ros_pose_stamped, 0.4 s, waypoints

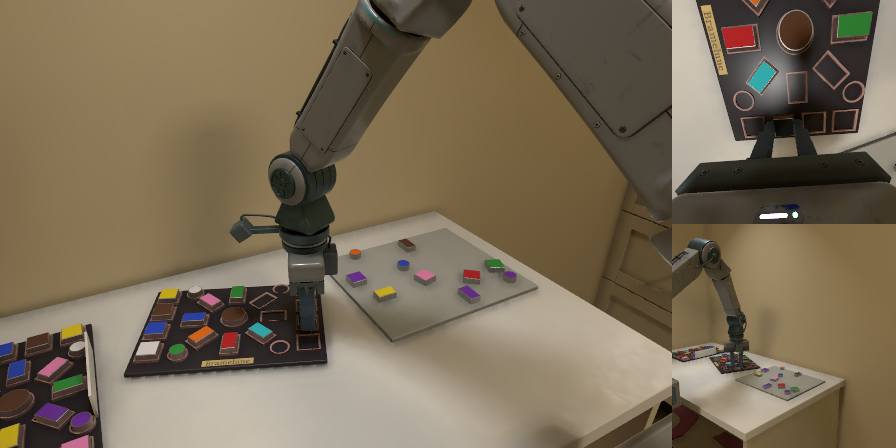R 569 99 27, -1 1 -100, 93 -37 -1, 27. Base. Camera 31 319 469, 80 -40 -45, -45 -89 -1
pose: {position: {x: 0.5690, y: 0.0986, z: 0.0269}, orientation: {x: -0.827, y: -0.562, z: 0.000, w: 0.006}}
gripper: {position: 0.0271}
base: {forward: 0.0000, left: 0.0000, turn_left: 0.000}

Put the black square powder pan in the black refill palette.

pose: {position: {x: 0.5692, y: 0.0986, z: 0.0257}, orientation: {x: -0.827, y: -0.563, z: 0.003, w: 0.007}}
gripper: {position: 0.0421}
